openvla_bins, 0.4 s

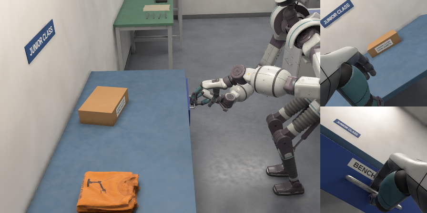R 216 -34 2392, -89 38 24, -45 -77 -45, 0, tips 20 42 152, 29 57 151, 7 56 151. L 233 -27 1905, -30 81 51, 95 30 8, 59, tips 21 -18 154, 30 -98 155, 6 -98 155. Base. Camera 1892, -4 -86 -51

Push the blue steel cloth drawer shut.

121 129 129 128 128 128 0 128 128 128 128 128 128 128 128 128 128 128 128 128 128 128 126 128 128 128 128 128 128 128 128 128 128 128 128
